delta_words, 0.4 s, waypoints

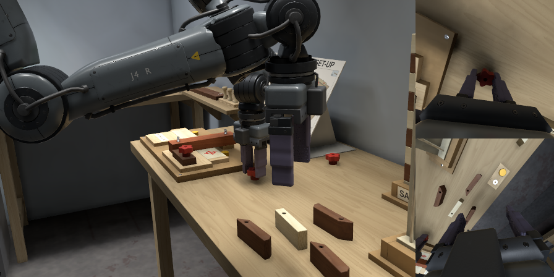R 110 223 636, 0 100 0, -41 0 -91, 94. L 93 392 1094, 0 100 0, 60 0 -80, 36. Base. Camera 1222, -2 27 96, 100 6 0

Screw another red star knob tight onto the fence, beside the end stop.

R right 0 L left 18 up 45 away 18 ccw 12 close 36 B500500500
